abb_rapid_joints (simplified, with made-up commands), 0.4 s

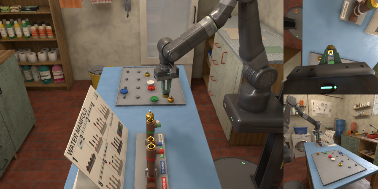R joints -13 30 93 0 57 -96, 513 38 173, 0 -1 -100, 95 33 0, 17. Torso joints 496. Base. Camera 602 1077 791, 2 -85 -52, -100 -1 -3
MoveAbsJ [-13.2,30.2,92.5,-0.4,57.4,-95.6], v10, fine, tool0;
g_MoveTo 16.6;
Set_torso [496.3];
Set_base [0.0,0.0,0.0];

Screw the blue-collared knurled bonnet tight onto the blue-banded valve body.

MoveAbsJ [-23.0,31.6,85.2,0.1,63.0,-103.4], v300, fine, tool0;
g_MoveTo 0.4;
